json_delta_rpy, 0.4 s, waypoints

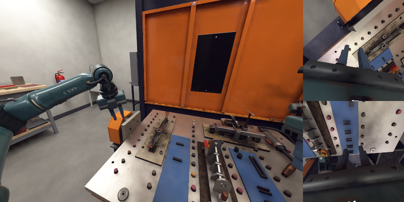R 434 -266 180, -18 -2 -98, 17 -99 -1, 29. L 457 341 187, 27 0 -96, 63 -76 18, 26. Base. Head 22 20. Camera 116 34 421, 87 35 -34, 37 -93 0

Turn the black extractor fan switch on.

{"right": {"position": {"x": 0.2, "y": 1.2, "z": 0.7}}, "left": {"position": {"x": -0.2, "y": 0.3, "z": 0.0}, "rotation": {"roll": 0.1, "pitch": 0.3, "yaw": -0.3}}, "base": {"forward": 0.5, "left": 46.3, "turn_left": -1.2}, "head": {"pan": -0.1, "tilt": 0.2}}
